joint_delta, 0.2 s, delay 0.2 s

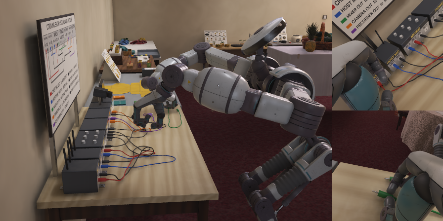R joints 148 61 -130 98 -71 108 47, 581 -511 11, -5 -34 -94, -99 16 0, 0, tips 25 46 131, 27 72 133, 9 55 80. L joints 142 74 -90 101 93 -67 6, 751 431 231, 0 0 -100, -93 37 0, 7, tips 24 -38 133, 26 -78 136, 8 -54 93. Torso joints 291. Base. Camera 793 1691 702, -8 -95 -30, -100 9 0

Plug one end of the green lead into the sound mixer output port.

R519506512504509529504500t500505498i501493497m500501498 L500500500500500500500501t500501500i500500500m500500500 B500500500
